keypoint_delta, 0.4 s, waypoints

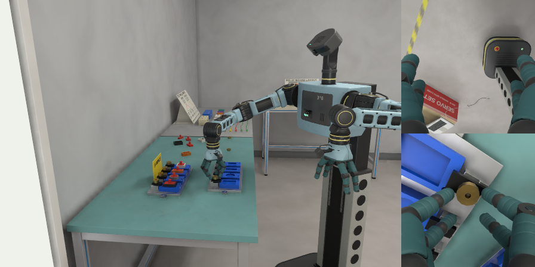R 46 561 1382, 1 100 0, -93 1 -37, 31, tips 19 -24 131, 19 24 131, -19 23 131, -19 -23 131. L 434 422 955, 0 100 0, -37 0 93, 112, tips 19 66 131, 19 -66 131, -19 -66 131, -19 66 131. Base. Camera 621, -1 25 97, 100 3 0

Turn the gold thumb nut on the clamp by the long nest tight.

R489500484453500532543500468t500500500i500499500m500500500r500501500 L500500501499500499499499499 B500500500
